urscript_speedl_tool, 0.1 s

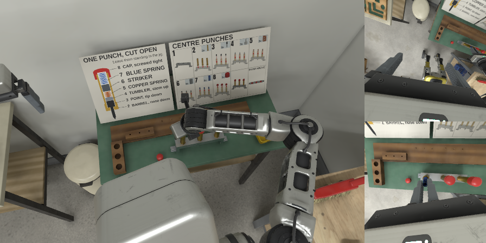R 3 835 402, -15 94 30, 89 0 45, 12. L -367 484 270, 0 100 0, 95 0 31, 110. Base. Camera 1024, 0 89 46, 100 0 0

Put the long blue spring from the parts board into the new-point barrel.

speedl(in_tool([-0.013, 0.004, 0.028, 0.00, 0.00, 0.00]), a=5) # right
rq_move(236) # right
speedl(in_tool([0.000, 0.000, 0.000, 0.00, 0.00, 0.00]), a=5) # left
rq_move(0) # left
set_base([0.000, 0.000, 0.00])
